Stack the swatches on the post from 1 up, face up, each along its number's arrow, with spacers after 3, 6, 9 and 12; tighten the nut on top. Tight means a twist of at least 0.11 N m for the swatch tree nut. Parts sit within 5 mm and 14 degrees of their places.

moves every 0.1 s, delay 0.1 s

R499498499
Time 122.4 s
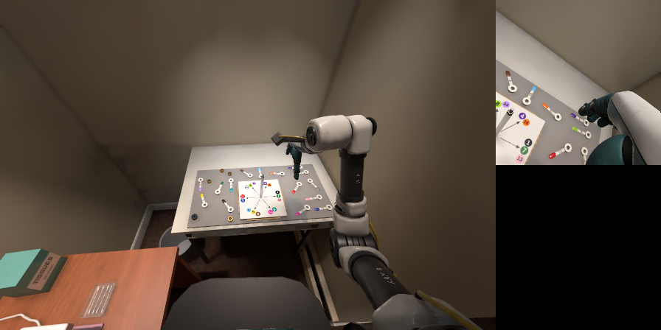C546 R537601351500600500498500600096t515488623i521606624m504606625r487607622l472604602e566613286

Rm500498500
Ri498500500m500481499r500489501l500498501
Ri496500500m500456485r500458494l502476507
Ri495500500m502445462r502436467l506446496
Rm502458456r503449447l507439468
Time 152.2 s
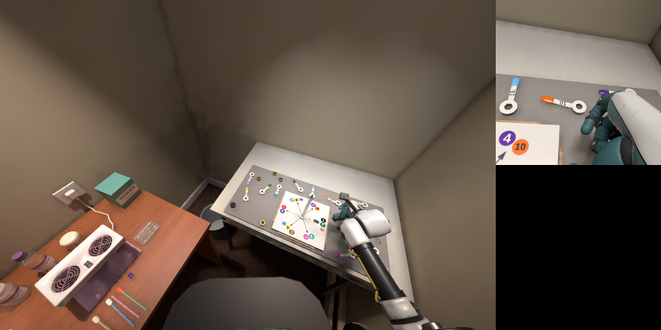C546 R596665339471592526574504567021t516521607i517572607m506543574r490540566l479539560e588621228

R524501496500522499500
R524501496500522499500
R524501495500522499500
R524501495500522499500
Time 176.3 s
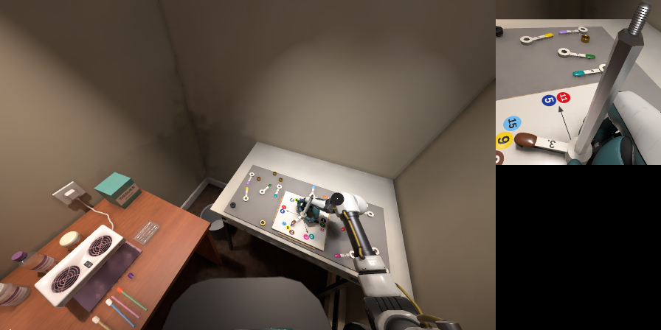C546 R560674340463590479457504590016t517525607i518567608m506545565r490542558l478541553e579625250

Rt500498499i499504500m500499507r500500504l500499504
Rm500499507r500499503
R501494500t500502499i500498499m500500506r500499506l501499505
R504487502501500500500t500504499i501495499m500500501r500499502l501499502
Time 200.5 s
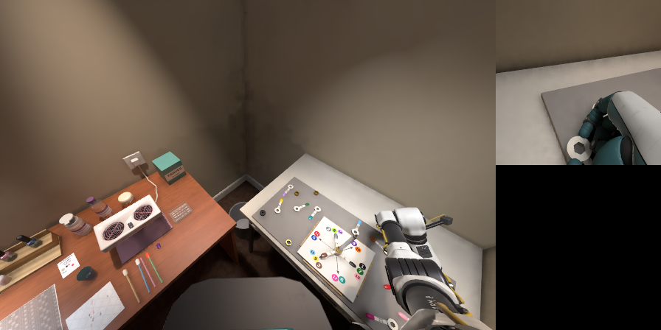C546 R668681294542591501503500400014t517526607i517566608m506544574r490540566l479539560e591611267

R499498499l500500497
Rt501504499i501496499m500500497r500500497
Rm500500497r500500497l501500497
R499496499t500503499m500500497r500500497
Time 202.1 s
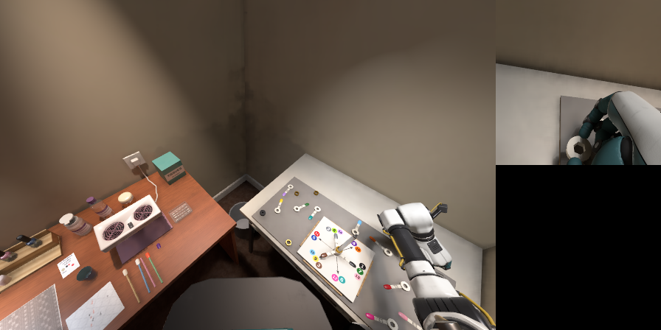C546 R665670299530595511542497409013t518527607i517565608m506545565r490542557l479541552e599612248

R490492512498480505500
R489491512498480505500
R487491512498479505500
R487492512499479505500
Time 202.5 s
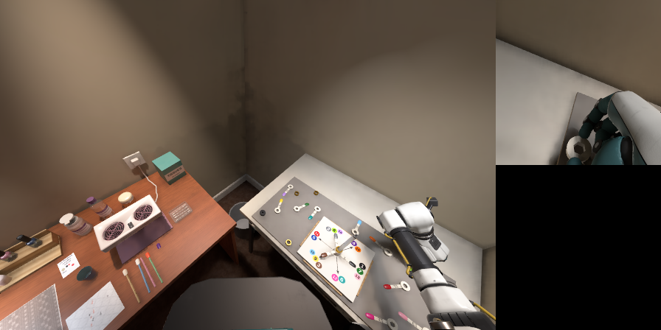C546 R661667304520597515564499423013t518527607i517565608m506545565r490542557l479541552e601610242

R487492513499479505500
R487492513499480505500
R486492514499480505500
R485493514499480505500
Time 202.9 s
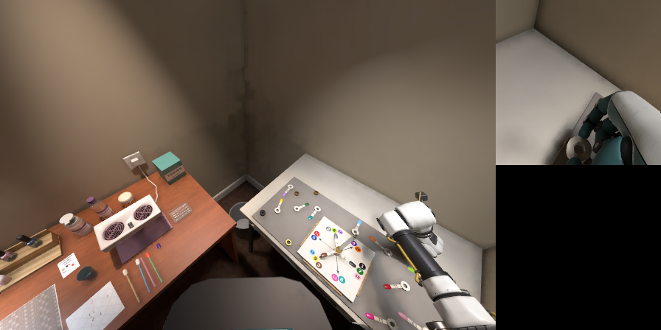C546 R656665309509598517583502444013t518527607i517565608m506545565r490542557l479541552e605607237

R484493514498479505500
R485492513499479504500
R484493513499479505500
R484492514499480505500
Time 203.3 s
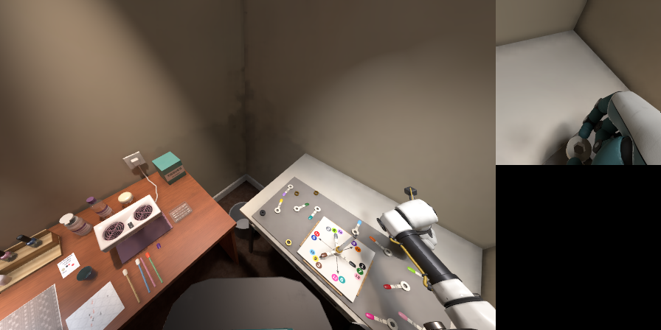C546 R650663314498599516595507468013t518527607i517565608m506545565r490542557l479541552e607604235

R483492514499479505500
R483492514499479504500
R483493513499479504500
R482493513499480505500
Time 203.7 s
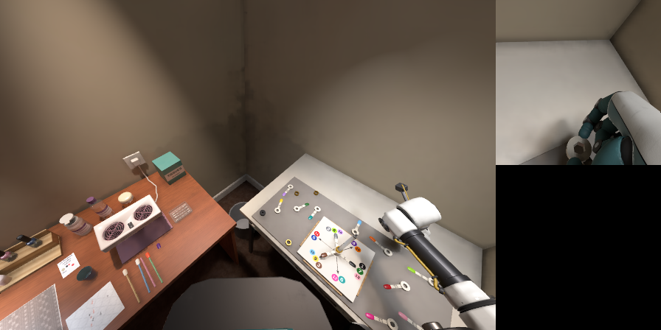C546 R643661319488598513599512495013t518527607i517565608m506545565r490542557l479541552e611600233

R482492513499480505500
R482492513500479505500
R482492512500479504500
R482492511500480504500
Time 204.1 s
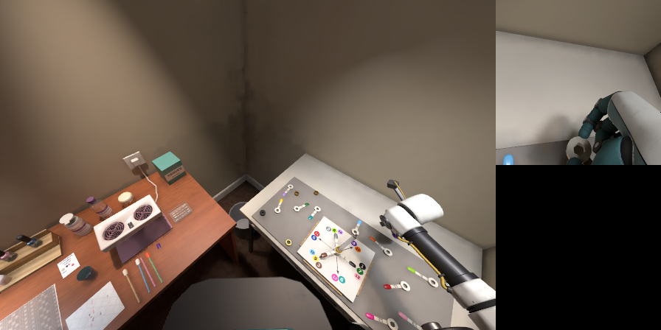C546 R637658323480598507596518521013t518527607i517565608m506545565r490542557l479541552e613596233

R483492509500482504500
R488494507500487503500
R493497503
hold
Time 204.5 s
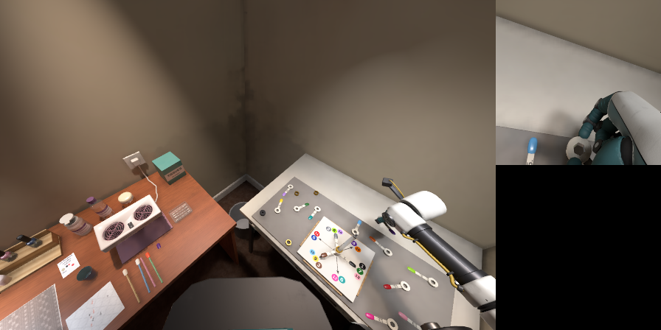C546 R631656327474597502587523543013t518527607i517565608m506545565r490542557l479541552e615593233

hold
hold
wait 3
R499499501
hold
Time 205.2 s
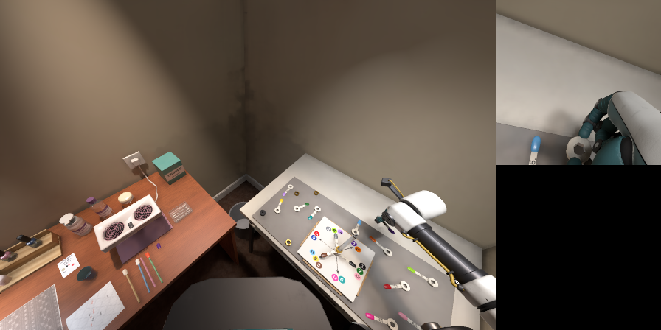C546 R630656327473596501587523544013t518527607i517565608m506545565r490542557l479541552e615593234

hold
hold
R493496503500493501500
R487494506500486503500
R482492508500481504500t498502498i501495498
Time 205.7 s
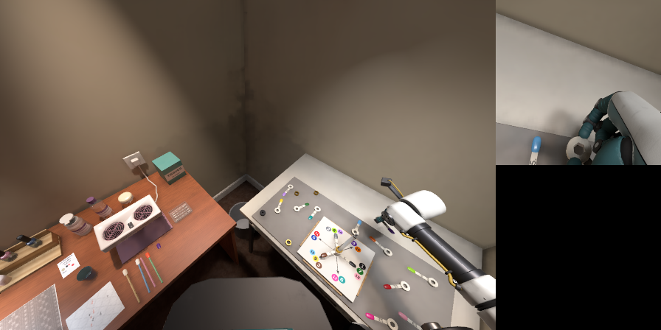C546 R629656327473596501586524546013t518527607i517565608m506545565r490542557l479541552e615594234

R481491509500480504500
R480491509501479504500
R480491508501479504500
R479491507501479504500
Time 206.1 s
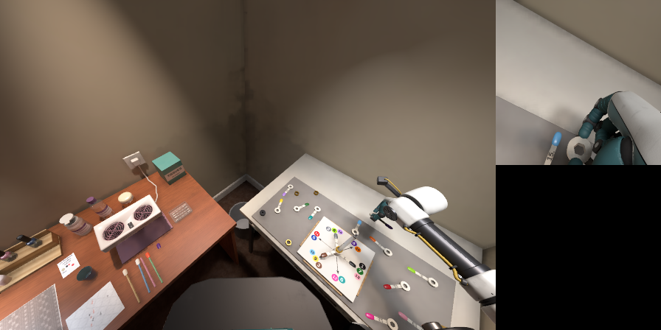C546 R622653330469595493569528567013t516527606i518566608m506545565r490542557l479541552e616591235

R479490506501479504500
R479490506502479504500
R479490504502479504500
R479490504502479505500
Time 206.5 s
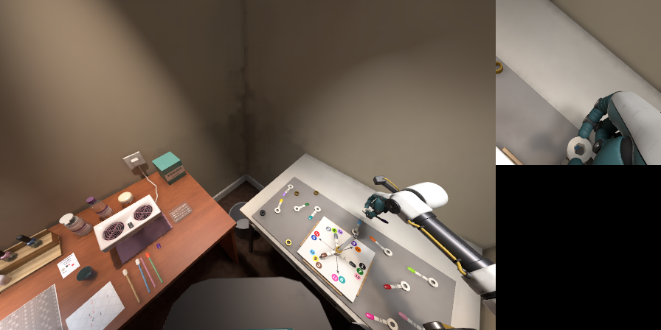C546 R616651332467593486550529581013t516527606i518566608m506545565r490542557l479541552e617590237

R479489503502479505500
R479489502502479505500
R479489501503479504500
R479489501503479504500
